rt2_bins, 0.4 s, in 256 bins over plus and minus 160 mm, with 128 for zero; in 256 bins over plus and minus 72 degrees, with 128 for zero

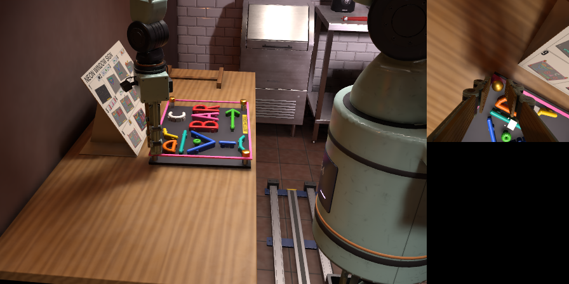R 594 -325 69, 0 -1 -100, 40 -92 1, 35. Base. Camera 330 779 694, 6 -87 -48, -100 -8 2

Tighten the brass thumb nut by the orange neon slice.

0 128 128 128 128 128 190 204 128 128 128
